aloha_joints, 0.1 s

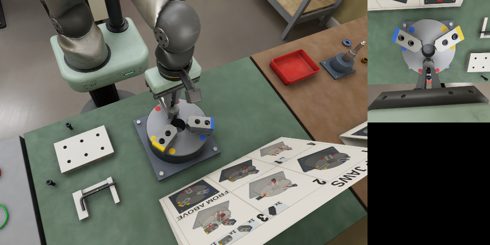R joints -26 7 -6 111 1 62 17, 434 146 142, 0 0 -100, 5 -100 0, 10. Torso joints 430. Base. Camera 692 3 618, -36 27 -89, 45 89 9
[-0.447, 0.126, -0.099, 1.939, 0.010, 1.077, 0.290, 0.10, 0.430, 0.000, 0.000, 0.000]

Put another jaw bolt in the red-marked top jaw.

[-0.446, 0.129, -0.098, 1.947, 0.011, 1.065, 0.289, 0.00, 0.430, 0.000, 0.000, 0.000]
